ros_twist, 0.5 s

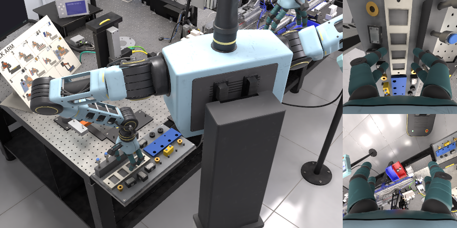R 290 -347 496, 0 0 -100, 0 100 0, 112, tips 19 -66 131, 19 66 131, -19 66 131, -19 -66 131. L 241 260 57, 6 4 -100, 87 49 7, 52, tips 19 34 131, 19 -34 131, -19 -34 131, -19 34 131. Base. Camera -758 396 1180, 71 -22 -67, -30 -95 0

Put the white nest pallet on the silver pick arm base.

right_twist: {linear: {x: -0.001, y: 0.000, z: 0.000}, angular: {x: 0.00, y: 0.00, z: 0.00}}
right_gripper: {position: 0.112}
right_thumb: {thumb_x: 0.000, thumb_y: 0.000, thumb_z: 0.000}
right_index: {index_x: 0.000, index_y: 0.000, index_z: 0.000}
right_middle: {middle_x: 0.000, middle_y: 0.000, middle_z: 0.000}
right_ring: {ring_x: 0.000, ring_y: 0.000, ring_z: 0.000}
left_twist: {linear: {x: -0.001, y: -0.002, z: -0.010}, angular: {x: 0.00, y: 0.00, z: 0.00}}
left_gripper: {position: 0.052}
left_thumb: {thumb_x: 0.000, thumb_y: 0.000, thumb_z: 0.000}
left_index: {index_x: 0.000, index_y: 0.000, index_z: 0.000}
left_middle: {middle_x: 0.000, middle_y: 0.000, middle_z: 0.000}
left_ring: {ring_x: 0.000, ring_y: 0.000, ring_z: 0.000}
cmd_vel: {linear: {x: 0.000, y: 0.000}, angular: {z: 0.000}}
